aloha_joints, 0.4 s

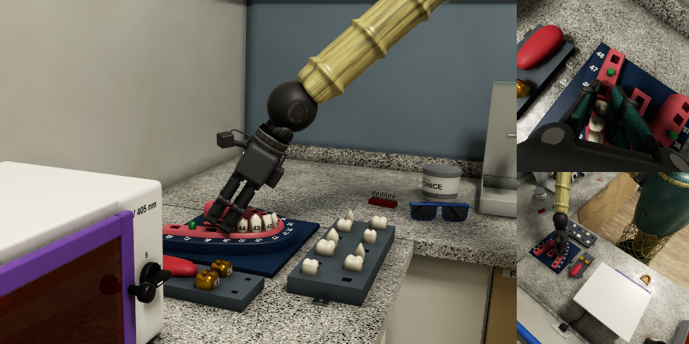R joints 127 23 30 104 -67 -17 17, 832 -89 70, 38 33 -86, 65 -76 0, 22. Torso joints 667. Base. Camera 117 578 380, 67 -71 -23, -72 -69 2
[2.223, 0.410, 0.521, 1.807, -1.178, -0.299, 0.300, 0.20, 0.667, 0.000, 0.000, 0.000]

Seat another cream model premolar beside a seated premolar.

[2.223, 0.409, 0.518, 1.807, -1.180, -0.296, 0.301, 0.34, 0.666, 0.000, 0.000, 0.000]
